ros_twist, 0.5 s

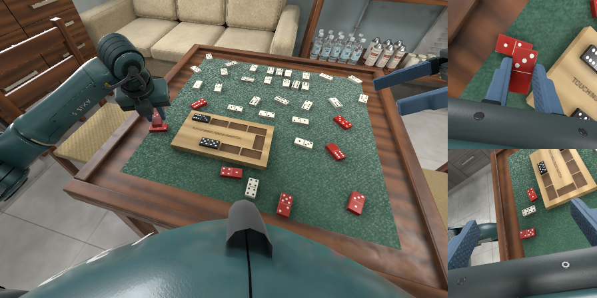R 390 -229 263, 6 85 -52, 92 -25 -29, 110. L 514 230 75, 33 5 -94, 24 -97 4, 26. Base. Head 5 50. Camera 106 7 443, 64 6 -77, 9 -100 0

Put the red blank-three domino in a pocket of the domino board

right_twist: {linear: {x: 0.000, y: 0.000, z: 0.000}, angular: {x: 0.00, y: 0.00, z: 0.00}}
right_gripper: {position: 0.110}
left_twist: {linear: {x: 0.056, y: -0.109, z: 0.009}, angular: {x: -0.02, y: -0.01, z: 0.70}}
left_gripper: {position: 0.016}
cmd_vel: {linear: {x: 0.000, y: 0.000}, angular: {z: 0.000}}
head: {pan: 0.00, tilt: 0.00}
